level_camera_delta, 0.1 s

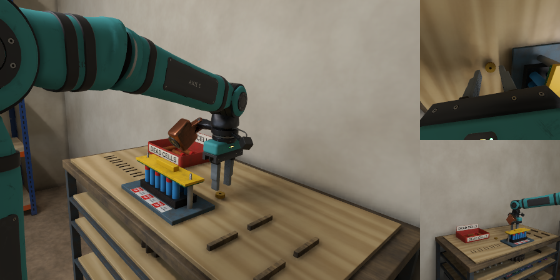R 46 320 751, 0 100 0, -67 0 -74, 39. Base. Camera 377, 1 26 97, 100 -5 0

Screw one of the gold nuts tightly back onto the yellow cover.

R499511499 B500500500
